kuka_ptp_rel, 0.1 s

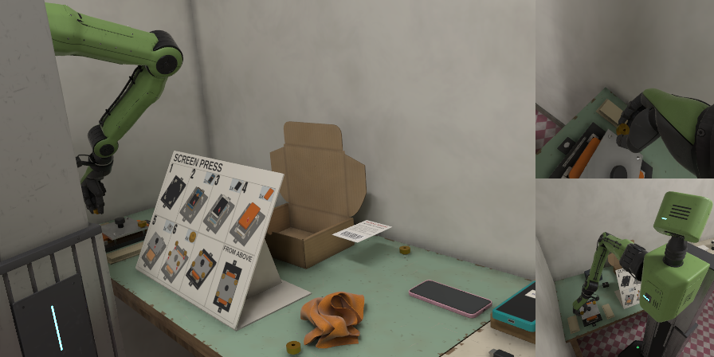R joints -54 69 113 -30 77, 264 -419 91, -6 -2 -100, 98 -18 -6, 16, tips 14 32 124, 23 64 125, 5 63 125, -10 43 55. Torso joints 809. Base. Camera -1047 456 528, 60 -76 -26, -80 -60 -10

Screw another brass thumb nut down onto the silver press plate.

PTP_REL {A1 0.35, A2 -0.92, A3 -0.52, A4 0.81, A5 -0.86}
GRIP(1.7)
